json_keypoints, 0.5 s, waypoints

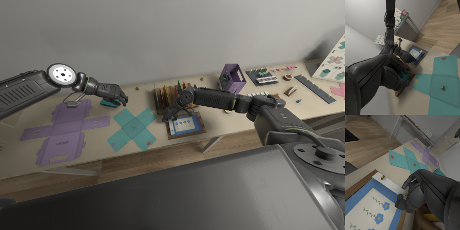R 411 -61 831, -9 0 -100, -2 100 0, 8, tips 14 24 90, 15 53 91, 6 38 53, -8 35 47, -18 35 43. L 456 148 1004, 10 -14 -98, 17 98 -12, 12, tips 13 -27 105, 20 -52 106, 5 -52 106, -8 -34 55, -18 -33 50. Base. Head -12 60. Camera 119 -13 1421, 49 -10 -87, -20 -98 0
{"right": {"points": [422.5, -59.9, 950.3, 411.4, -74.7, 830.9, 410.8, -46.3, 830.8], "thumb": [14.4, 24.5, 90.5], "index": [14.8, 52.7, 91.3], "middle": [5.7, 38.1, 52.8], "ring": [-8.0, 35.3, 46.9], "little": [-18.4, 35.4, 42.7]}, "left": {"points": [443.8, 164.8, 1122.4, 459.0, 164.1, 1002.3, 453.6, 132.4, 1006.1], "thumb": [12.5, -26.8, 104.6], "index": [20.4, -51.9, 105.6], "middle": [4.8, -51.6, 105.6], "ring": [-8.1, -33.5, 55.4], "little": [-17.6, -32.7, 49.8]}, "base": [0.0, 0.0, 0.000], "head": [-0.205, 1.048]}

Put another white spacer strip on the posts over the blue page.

{"right": {"points": [422.4, -59.4, 945.7, 411.3, -70.0, 826.3, 410.9, -50.0, 826.2], "thumb": [14.4, 28.5, 88.5], "index": [15.3, 48.7, 89.3], "middle": [5.8, 37.7, 52.8], "ring": [-8.1, 35.0, 47.1], "little": [-18.2, 35.4, 42.6]}, "left": {"points": [443.8, 164.6, 1122.4, 459.0, 163.9, 1002.3, 453.7, 132.3, 1006.1], "thumb": [12.6, -26.4, 103.7], "index": [20.3, -52.3, 104.9], "middle": [4.8, -51.8, 105.7], "ring": [-8.1, -33.5, 55.8], "little": [-17.4, -32.7, 50.0]}, "base": [0.1, -0.2, 0.000], "head": [-0.206, 1.047]}
